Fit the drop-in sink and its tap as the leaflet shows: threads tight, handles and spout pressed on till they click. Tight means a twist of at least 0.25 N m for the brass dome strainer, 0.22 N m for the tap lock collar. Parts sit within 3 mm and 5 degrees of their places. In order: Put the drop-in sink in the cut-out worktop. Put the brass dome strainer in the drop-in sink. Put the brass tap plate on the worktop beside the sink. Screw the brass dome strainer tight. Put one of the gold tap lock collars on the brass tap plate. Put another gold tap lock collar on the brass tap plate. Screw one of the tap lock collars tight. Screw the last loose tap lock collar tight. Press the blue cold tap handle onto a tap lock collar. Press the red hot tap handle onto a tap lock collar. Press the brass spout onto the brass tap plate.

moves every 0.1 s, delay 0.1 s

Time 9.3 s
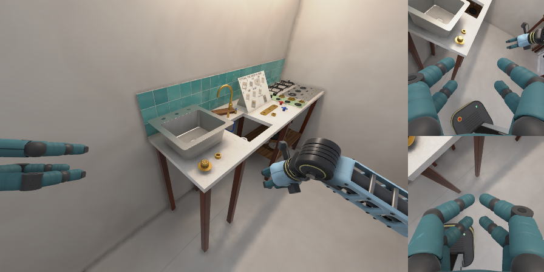C535 R558602331499589546600499503005t519491631i519512631m481512631r481488631e617579264 L446542293556555562583467454055t519536631i519464631m481464631r481536631e376574239 E496535

L503527527490491508500e498479507
L499532529489488509500e497477504
L494537531488486510500e497477503
L488542531488484511500e497478501
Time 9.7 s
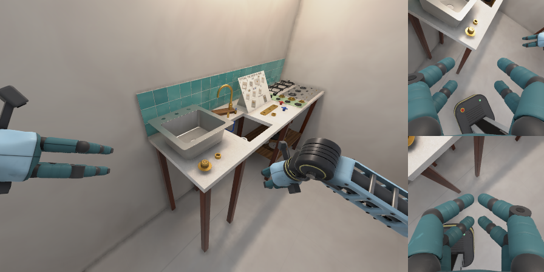C535 R558602331499589546600499503004t519490631i519510631m481510631r481490631e617579264 L447551302545567559589470466055t519536631i519464631m481464631r481536631e375568241 E496535

L481546529488482512500e496478497
L473548526489480512500e496479493
L466549522490479512500e496480490
Re501500500 L460550518490478512500e497484488
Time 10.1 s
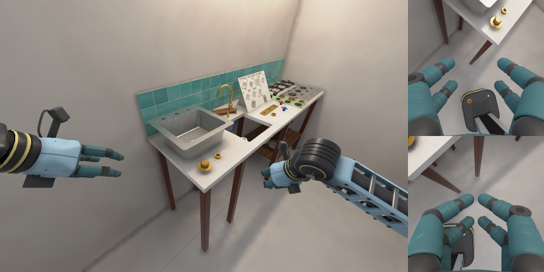C535 R558602331499589546600499503004t519490631i519510631m481510631r481490631e617579264 L439568312522580555598480491055t519536631i519464631m481464631r481536631e374559240 E496535

L456549513491479511500e497488488
Re498504501 L454547508492479510500e498491486
L455543504493481509500e498494486
L457539500494482508500e498496486
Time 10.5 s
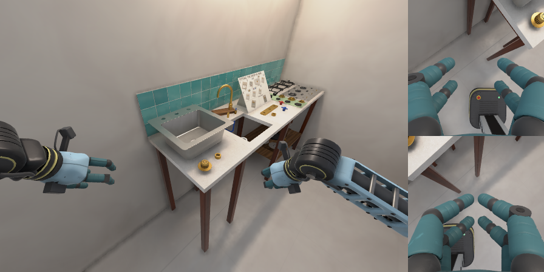C535 R558602331499589546600499503004t519490631i519510631m481510631r481490631e617579264 L426581316503586550599490512055t519536631i519464631m481464631r481536631e374556237 E496535

L462534497495484507500e499498488
L468529495495487506500
L475523494496490504500
L482516495497493503500
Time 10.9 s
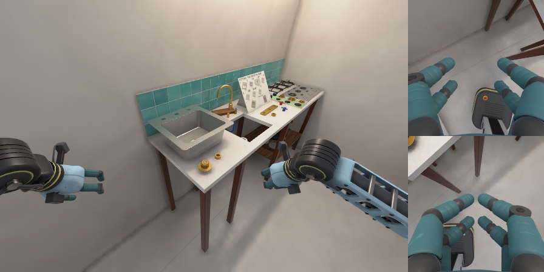C535 R558602331499589546600499503004t519490631i519510631m481510631r481490631e617580264 L413594315488589544596499529055t519536631i519464631m481464631r481536631e373556232 E496535

L489509496
hold
hold
L500500499
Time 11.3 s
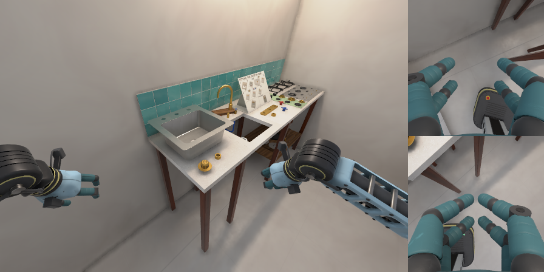C535 R558602331499589546600499503004t519490631i519510631m481510631r481490631e617580264 L410596315485589542594500533055t519536631i519464631m481464631r481536631e373555230 E496535

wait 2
R506501499499506502500
R512503499499513505500
R520507499499522509500
R526509500499528513500
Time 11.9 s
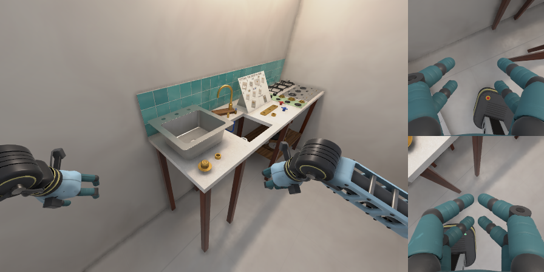C535 R560603331500589545600501498004t519490631i519510631m481510631r481490631e617580263 L410596315485590542594500533055t519536631i519464631m481464631r481536631e373555230 E496535

R530511500499533515500
R532512500499536515500
R533512500499537515500
R533512500499537515500
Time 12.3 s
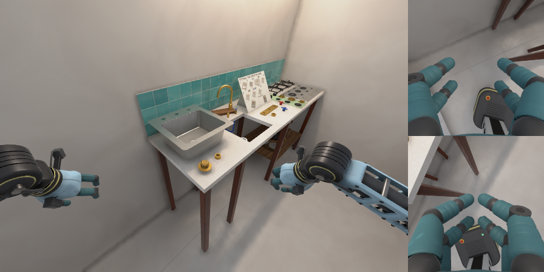C535 R568606332501590544593516466004t519490631i519510631m481510631r481490631e621577257 L410596315485589542594500533055t519536631i519464631m481464631r481536631e373555230 E496535

R534512500499537515500
R534512500499538515500e510480481
R534512499500538515500e509475482
R533512500500538515500e506483485
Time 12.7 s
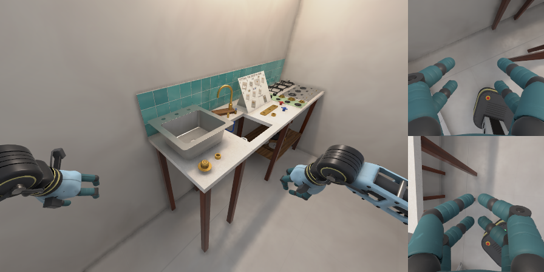C535 R580611332504591541563530428004t519490631i519510631m481510631r481490631e626569249 L410596315485589542594500533055t519536631i519464631m481464631r481536631e373555230 E496535

R533512500500537515500e501503487
R533512500500537515500e498520486
R533512499500537514500e496528486
R533512498500536513500
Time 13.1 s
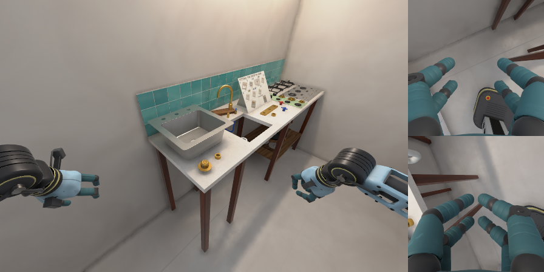C535 R590615333505592539523537410004t519490631i519510631m481510631r481490631e626572244 L410596315485589542594500533055t519536631i519464631m481464631r481536631e373555231 E496535

R528510498500531511500
R522508499500524508500
R513504499500515505500
R506502499
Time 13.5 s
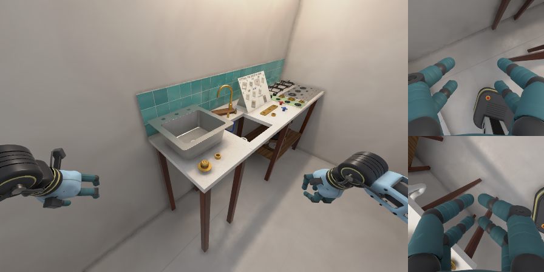C535 R599618333506593537488538408004t519490631i519510631m481510631r481490631e624577241 L410596315485589542594500533055t519536631i519464631m481464631r481536631e373555231 E496535

hold
hold
hold
B500499501
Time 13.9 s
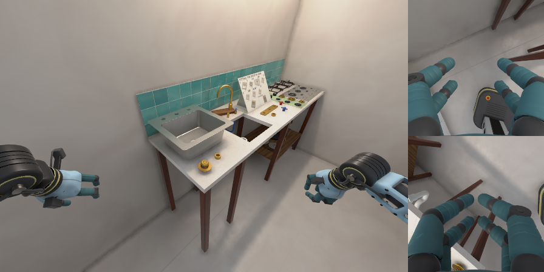C535 R600619333506593537484538409004t519490631i519510631m481510631r481490631e624578241 L410596315485589542594501533055t519536631i519464631m481464631r481536631e373555231 E496535

B502495503
B505490507
B507484511
B509479515
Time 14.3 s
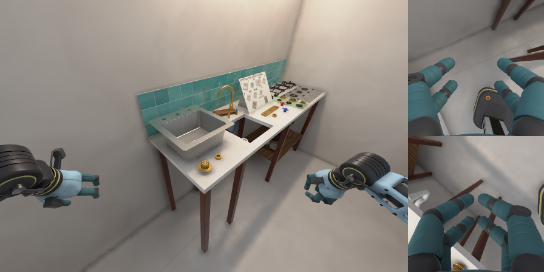C535 R600618333507593537484538409004t519490631i519510631m481510631r481490631e624578241 L411596315485589542594500533055t519536631i519464631m481464631r481536631e373555231 E496535

B511473519
B514468523
B516464526
B519460529
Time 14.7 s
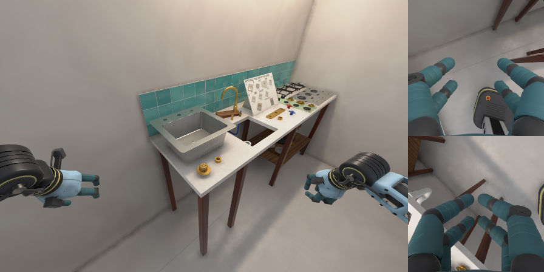C535 R600618333506593537484538409004t519490631i519510631m481510631r481490631e625578242 L410596315485589542594500533055t519536631i519464631m481464631r481536631e373555231 E496535

B521455532
B523451535
B524447538
B526444541
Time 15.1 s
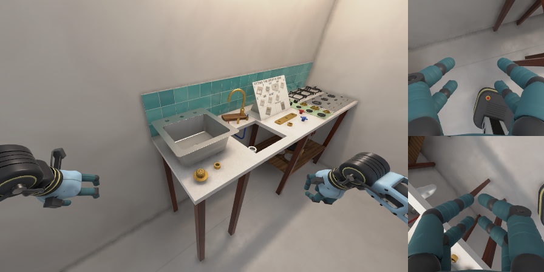C535 R600618333506593537484538409004t519490631i519510631m481510631r481490631e622578239 L410596315485589542594500533055t519536631i519464631m481464631r481536631e371555231 E496535

B527441543
B529439544
B530436546
B531434547
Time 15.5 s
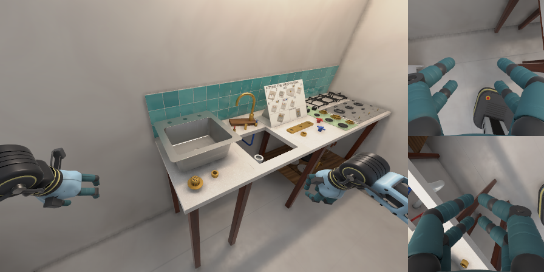C535 R600618333506593537484538409004t519490631i519510631m481510631r481490631e621578238 L410596315485589542594500533055t519536631i519464631m481464631r481536631e370555232 E496535

B531433549
B532432549
B533431550
B533431550
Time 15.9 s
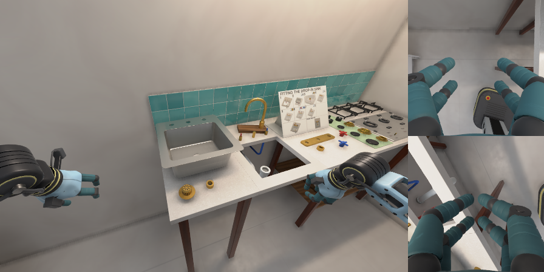C535 R600618333506593537484538409004t519490631i519510631m481510631r481490631e624578242 L410596315485589542594500533055t519536631i519464631m481464631r481536631e373555231 E496535

B533432550
B532432549
B532433548
B531434547
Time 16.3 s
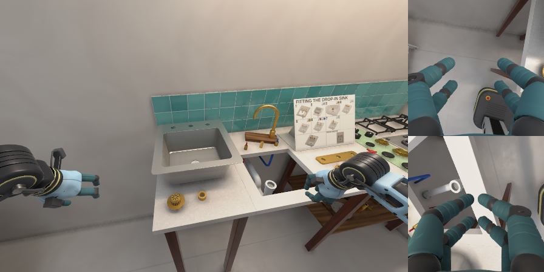C535 R600619333506593537484538409004t519490631i519510631m481510631r481490631e621578238 L410596315485589542594501533055t519536631i519464631m481464631r481536631e369555231 E496535

B530437546
B528439545
B527442542
B526444540
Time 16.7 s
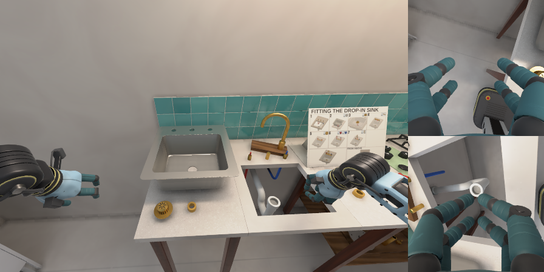C535 R600619333506593537484538409004t519490631i519510631m481510631r481490631e624578241 L410596315485589542594501533055t519536631i519464631m481464631r481536631e372555231 E496535

B524448537
B522451535
B520456532
B518460529
